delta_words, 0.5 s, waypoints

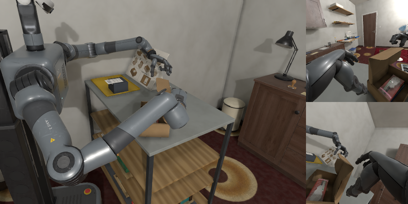R 104 407 791, -2 69 72, 29 -69 67, 56, tips 17 -3 123, 28 95 125, 6 44 75, -13 40 67. L 61 400 1142, 5 79 -61, -93 26 26, 81, tips 17 2 123, 28 -95 124, 6 -96 125, -13 -40 67. Base. Camera 1447, 2 46 89, 100 -5 0

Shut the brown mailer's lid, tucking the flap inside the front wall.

R left 2 down 8 away 38 tipaway 1 ccw 5 tipright 4 open 1t500500500i500500500m500500500r500500500 L right 17 down 3 near 18 tipnear 4 cw 16 tipright 14 close 1t500500500i500500500m500499500r500500500 B500500500
